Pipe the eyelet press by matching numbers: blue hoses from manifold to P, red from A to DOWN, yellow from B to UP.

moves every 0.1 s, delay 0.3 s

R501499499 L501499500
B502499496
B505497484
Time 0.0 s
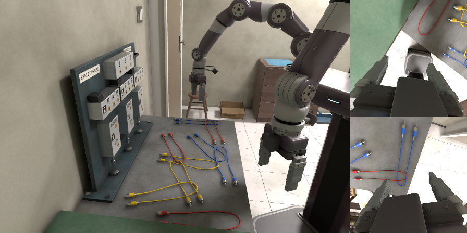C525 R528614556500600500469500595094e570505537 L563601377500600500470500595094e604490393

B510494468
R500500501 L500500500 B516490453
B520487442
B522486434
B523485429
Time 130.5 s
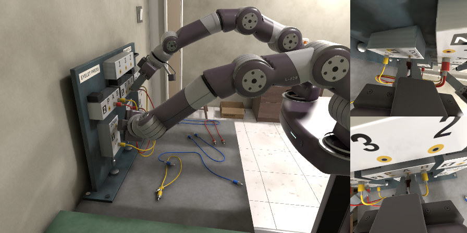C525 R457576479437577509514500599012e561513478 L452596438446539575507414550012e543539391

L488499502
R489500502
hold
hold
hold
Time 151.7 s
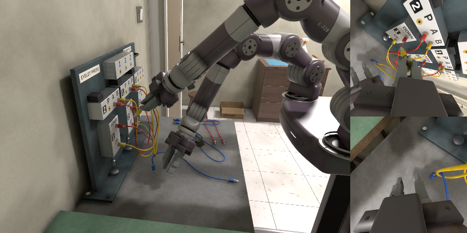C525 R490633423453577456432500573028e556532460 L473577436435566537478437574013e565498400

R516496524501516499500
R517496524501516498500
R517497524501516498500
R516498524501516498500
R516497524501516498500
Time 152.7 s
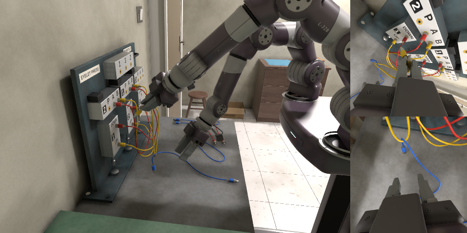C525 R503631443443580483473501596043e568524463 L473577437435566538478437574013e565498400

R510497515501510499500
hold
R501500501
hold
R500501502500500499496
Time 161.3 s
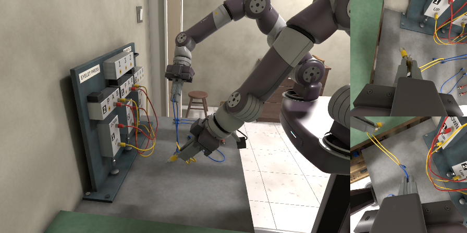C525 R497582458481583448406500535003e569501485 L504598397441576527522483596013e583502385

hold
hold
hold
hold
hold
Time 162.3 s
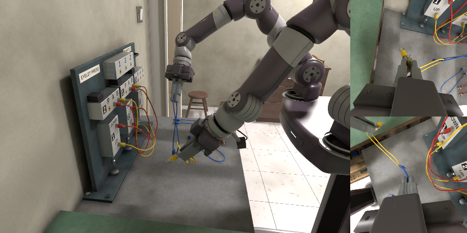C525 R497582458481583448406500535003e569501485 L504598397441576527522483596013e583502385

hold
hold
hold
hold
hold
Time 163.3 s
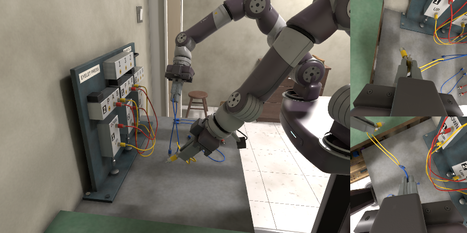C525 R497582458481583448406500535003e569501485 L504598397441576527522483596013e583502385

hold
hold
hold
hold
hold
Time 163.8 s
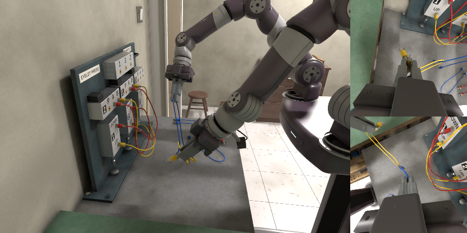C525 R497582458481583448406500535003e569501485 L504598397441576527522483596013e583502385

hold
hold
hold
hold
hold
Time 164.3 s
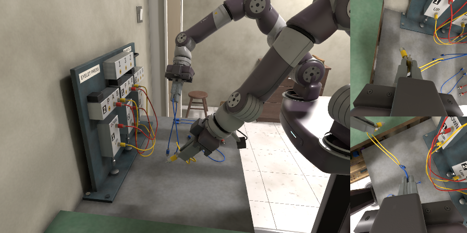C525 R497582458481583448406500535003e569501485 L504598397441576527522483596013e583502385

hold
hold
hold
hold
hold
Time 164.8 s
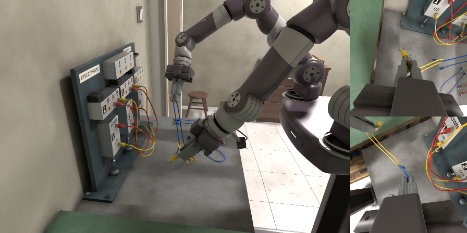C525 R497582458481583448406500535003e569501485 L504598397441576527522483596013e583502385

hold
hold
hold
hold
hold
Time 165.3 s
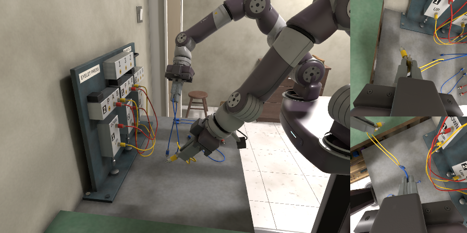C525 R497582458481583448406500535003e569501485 L504598397441576527522483596013e583502385

hold
hold
hold
hold
hold
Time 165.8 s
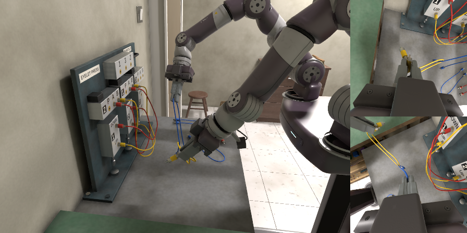C525 R497582458481583448406500535003e569501485 L504598397441576527522483596013e583502385

hold
hold
hold
hold
hold
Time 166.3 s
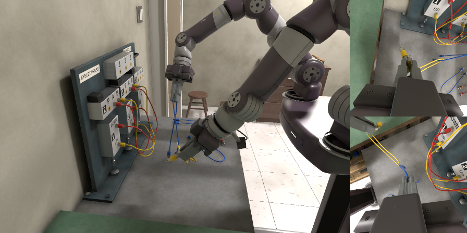C525 R497582458481583448406500535003e569501485 L504598397441576527522483596013e583502385

hold
hold
hold
hold
hold
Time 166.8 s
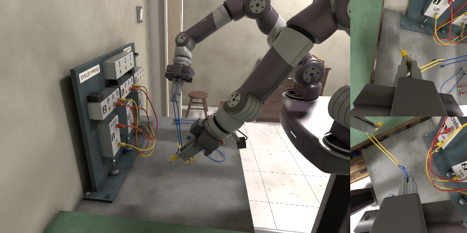C525 R497582458481583448406500535003e569501485 L504598397441576527522483596013e583502385

hold
hold
hold
hold
hold
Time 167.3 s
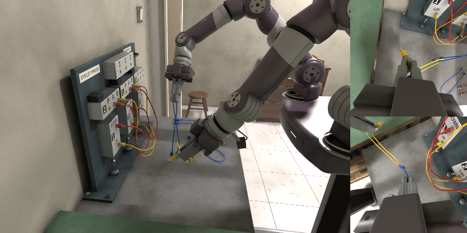C525 R497582458481583448406500535003e569501485 L504598397441576527522483596013e583502385

hold
hold
hold
hold
hold
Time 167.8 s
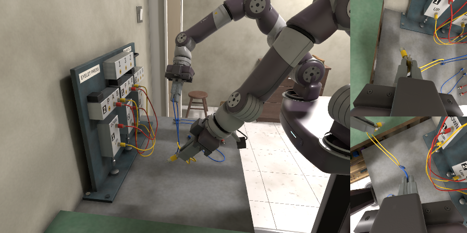C525 R497582458481583448406500535003e569501485 L504598397441576527522483596013e583502385

hold
hold
hold
hold
hold
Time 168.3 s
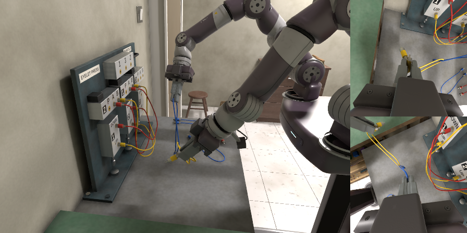C525 R497582458481583448406500535003e569501485 L504598397441576527522483596013e583502385

hold
hold
hold
hold
hold
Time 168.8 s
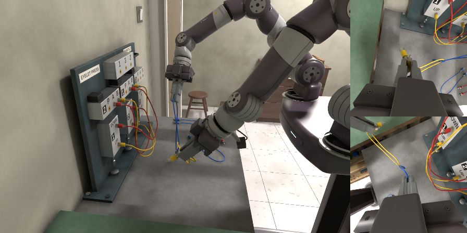C525 R497582458481583448406500535003e569501485 L504598397441576527522483596013e583502385

hold
hold
hold
hold
hold
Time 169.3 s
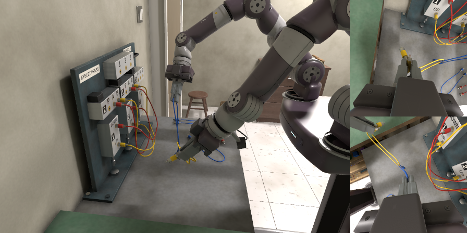C525 R497582458481583448406500535003e569501485 L504598397441576527522483596013e583502385

hold
hold
hold
hold
hold
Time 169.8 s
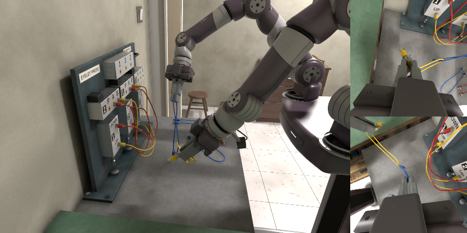C525 R497582458481583448406500535003e569501485 L504598397441576527522483596013e583502385

hold
hold
hold
hold
hold
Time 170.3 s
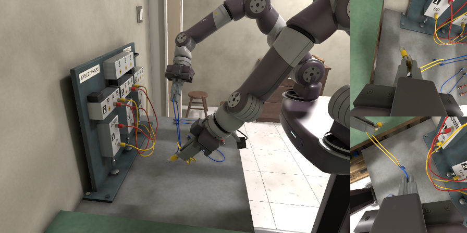C525 R497582458481583448406500535003e569501485 L504598397441576527522483596013e583502385

hold
hold
hold
hold
hold
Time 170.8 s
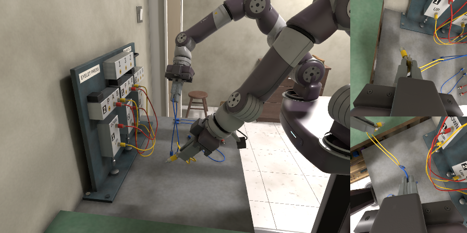C525 R497582458481583448406500535003e569501485 L504598397441576527522483596013e583502385

hold
hold
hold
hold
hold
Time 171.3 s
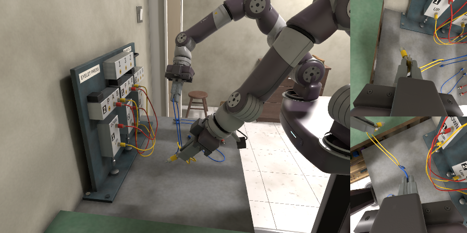C525 R497582458481583448406500535003e569501485 L504598397441576527522483596013e583502385

hold
hold
hold
hold
hold
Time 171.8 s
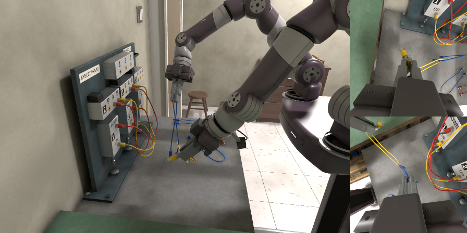C525 R497582458481583448406500535003e569501485 L504598397441576527522483596013e583502385

hold
hold
hold
hold
hold
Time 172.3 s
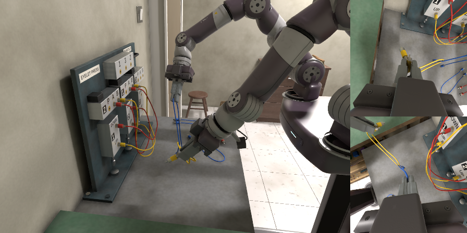C525 R497582458481583448406500535003e569501485 L504598397441576527522483596013e583502385

hold
hold
hold
hold
hold
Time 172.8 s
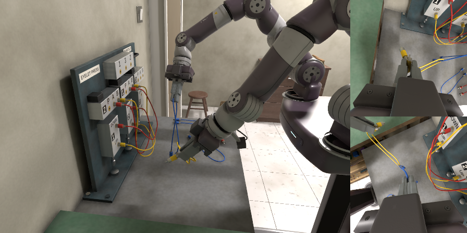C525 R497582458481583448406500535003e569501485 L504598397441576527522483596013e583502385

hold
hold
hold
hold
hold
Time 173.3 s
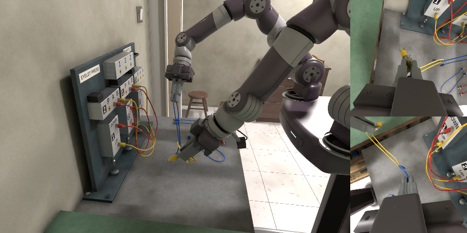C525 R497582458481583448406500535003e569501485 L504598397441576527522483596013e583502385

hold
hold
hold
hold
hold
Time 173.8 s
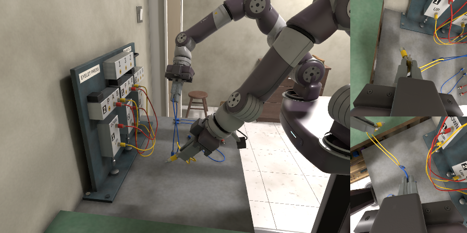C525 R497582458481583448406500535003e569501485 L504598397441576527522483596013e583502385

hold
hold
hold
hold
hold
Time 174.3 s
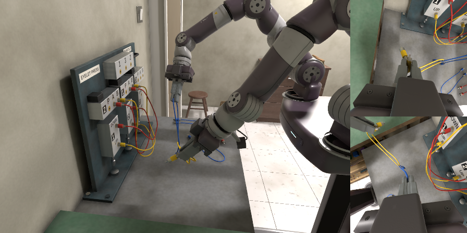C525 R497582458481583448406500535003e569501485 L504598397441576527522483596013e583502385

hold
hold
hold
hold
R502494501499499501500 L503506499498499496500
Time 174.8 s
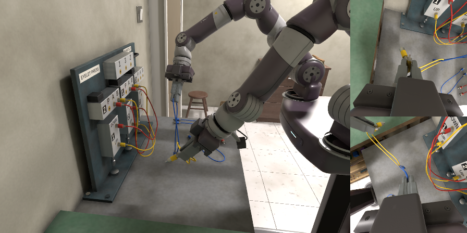C525 R497582458481583448406500535003e569501485 L504598397441576527522483596013e583502385

R502489502498499501500 L505513498495497491500
R502487502498500501500 L505517498492496488500
R502488502498500501500 L505517497490496487500
R502488502498500500500 L504514497490496490500
R502487502498500500500 L503512497491496492500
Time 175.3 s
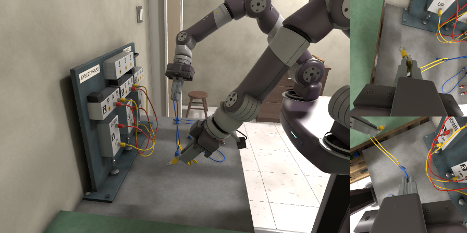C525 R498580458481582447406500534003e570500485 L505601397445580524519485597013e580501385

R502487502498500501500 L503510498491496494500
R502487502498500501500 L503510497491497496500
R502487502498500501500 L503513497487496498500
R502487502498500501500 L503518496484496500500
R502488503498500500500 L502518496486497504500
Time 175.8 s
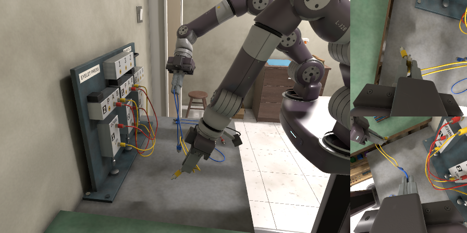C525 R498573459480580444406500534003e572498486 L506610395460592505510499599013e565497390

R502487503498500500500 L501516497490499508500
R502487502498500501500 L500515499496502510500
R502487501498500501500 L500515500501504512500
R502487501498500501500 L500516501506505512500
R502487502498500501500 L500517503510506512500
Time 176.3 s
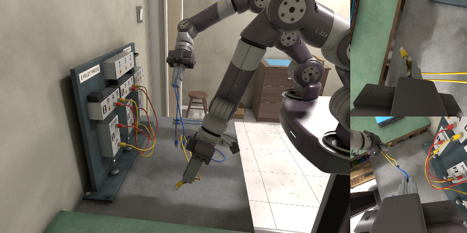C525 R498567461479578441406501534003e574497487 L507619393458589482504522598013e561505397

R502488502498500501500 L501518504513507510500
R502489502498500501500e501499500 L503520503515507507500e510528482
R501493501 L505523502512505504500e493523487
L505525502507503501500e483518493
R500499500 L503516501503501500500
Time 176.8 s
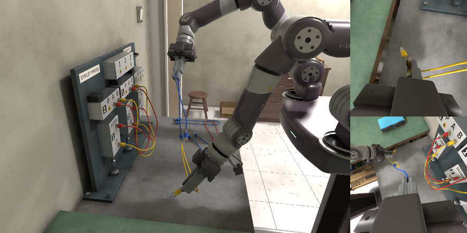C525 R499561462478575438406500534003e576495488 L506628395439579497510512599013e571520392

hold
hold
hold
hold
hold
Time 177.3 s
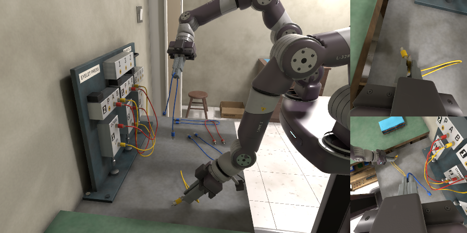C525 R499559462477575437406500534003e577495489 L507638395437577509514500599013e567528389

L500500499
L499500499
hold
hold
hold
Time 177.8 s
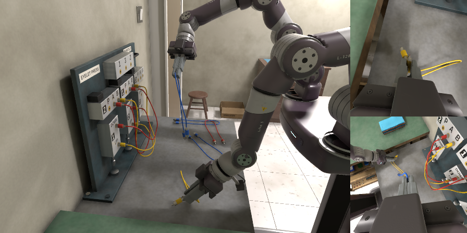C525 R499559462477575437406500534003e577495489 L507638395437577509514500599013e567528389

hold
hold
hold
hold
hold
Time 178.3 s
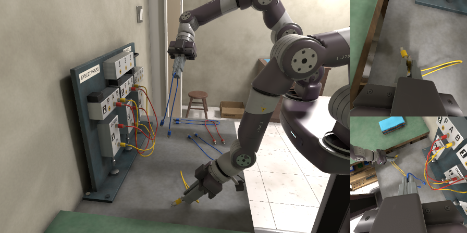C525 R499559462477575437406500534003e577495489 L507638395437577509514500599013e566528389

hold
hold
hold
hold
hold
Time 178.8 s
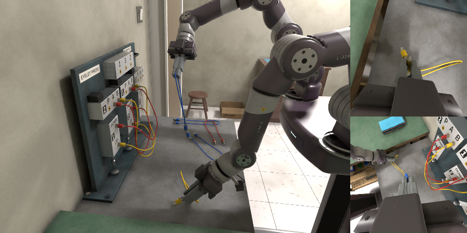C525 R499559462477575437406500534003e577495489 L507638395437577509514500599013e566528389

hold
hold
hold
hold
hold
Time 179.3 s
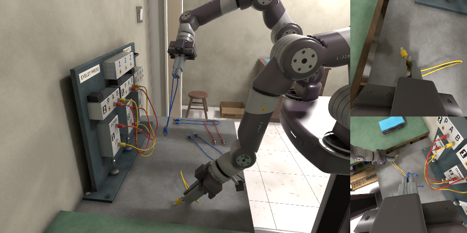C525 R499559462477575437406500534003e577495489 L507638395437577509514500599013e566528389

hold
hold
hold
hold
hold
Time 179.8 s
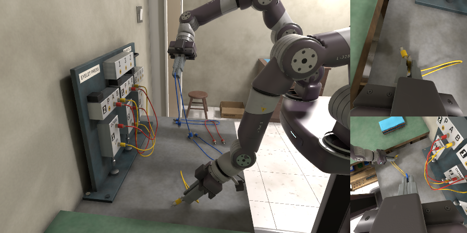C525 R499559462477575437406500534003e577495489 L507638395437577509514500599013e566528389

hold
hold
hold
hold
hold
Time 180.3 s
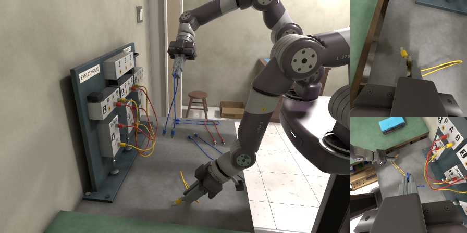C525 R499559462477575437406500534003e577495489 L507638395437577509514500599013e566528389

hold
hold
hold
hold
hold
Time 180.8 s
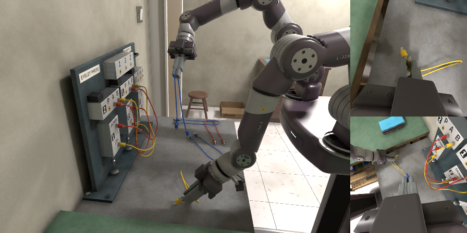C525 R499559462477575437406500534003e577495489 L507638395437577509514500599013e566528389

hold
hold
hold
hold
hold
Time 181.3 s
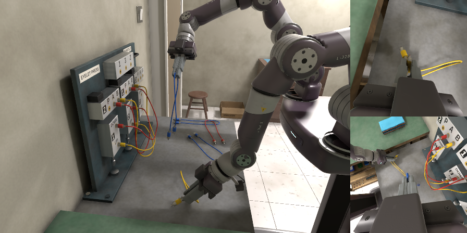C525 R499559462477575437406500534003e577495489 L507638395437577509514500599013e566528389

hold
hold
hold
hold
hold
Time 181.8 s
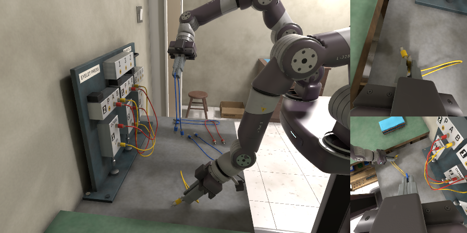C525 R499559462477575437406500534003e577495489 L507638395437577509514500599013e566528389

hold
hold
hold
hold
hold
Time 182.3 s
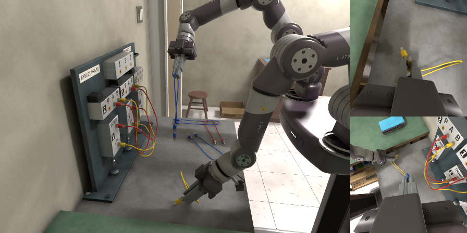C525 R499559462477575437406500534003e577495489 L507638395437577509514500599013e566528389

hold
hold
hold
R496511516501508499500 L490500499500492501500
R492523533502516499500 L480501498500484501500
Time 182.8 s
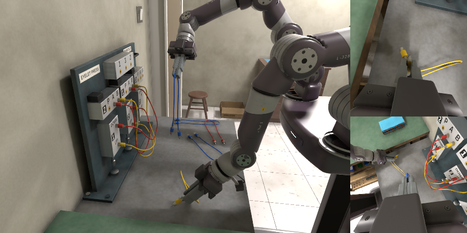C525 R499559462477575437406500534003e577495489 L507638395437577509514500599013e566528389

R491528540502519499500 L476502498500481500500
R491527539503519498500 L476502498500481500500
R495528531504518498500 L477502497499481500500
R500529521504517498500 L477502497499481500500
R507531507503513498500 L477501498500481500500
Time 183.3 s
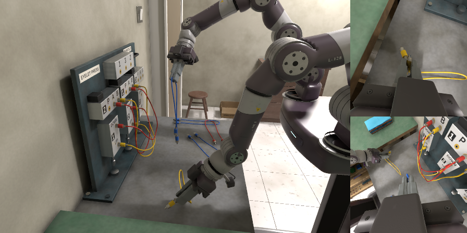C525 R496566471469576442412501548003e576496492 L501638394436577500500500600013e563530393

R512533495503509498500 L477501498500481501500
R517534484503507498500 L477502498500481501500
R520534477502506498500 L477502497500481500500
R521534474502506498500 L478502497500482500500
R522535475502506498500 L480503498500483501500
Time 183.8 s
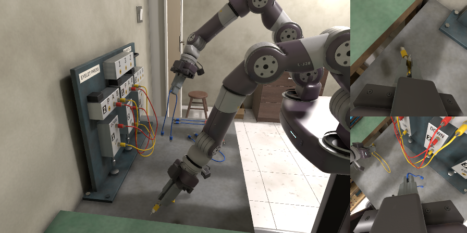C525 R496584481458580458430501571003e575497493 L487640393441577476462500593013e552534400

R522534475502505498500 L488509499500489501500
R523534474502504497500 L496514500
R523534474502502497500e489513482 L504513502
R523534474502500497500e487515482 L510508506500500500500
R523533474502500497500 L513504509
